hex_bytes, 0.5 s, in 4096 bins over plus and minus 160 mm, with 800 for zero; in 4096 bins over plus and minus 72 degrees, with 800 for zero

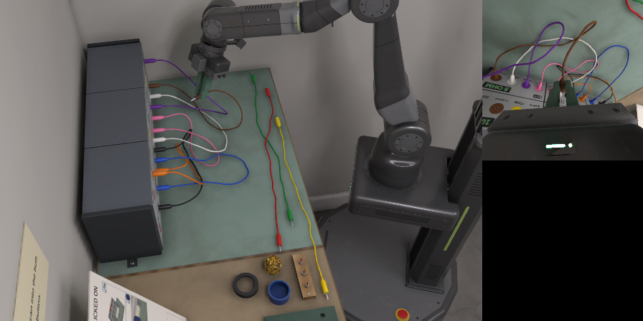R -115 985 1068, -26 94 -22, 64 0 -77, 10. Base. Camera 1130, -1 77 64, 100 1 0

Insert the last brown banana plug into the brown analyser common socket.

7BB23276D8C9801A3FFFF800800800
